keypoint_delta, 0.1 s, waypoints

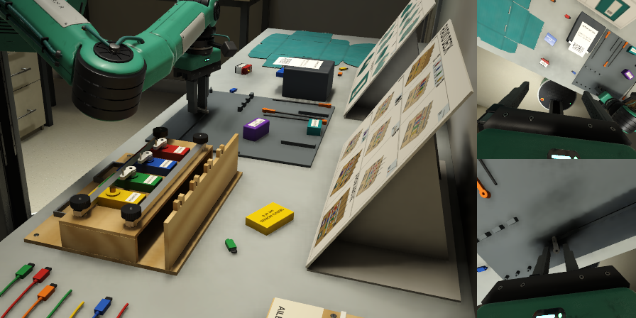R -77 407 1127, 0 100 0, -53 0 -85, 27. L 35 112 1409, 0 100 0, 0 0 -100, 110. Base. Camera 431, 1 43 90, 100 -3 0

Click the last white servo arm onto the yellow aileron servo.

R499504500502499499502499499 L500500500500500499500500499 B500500500
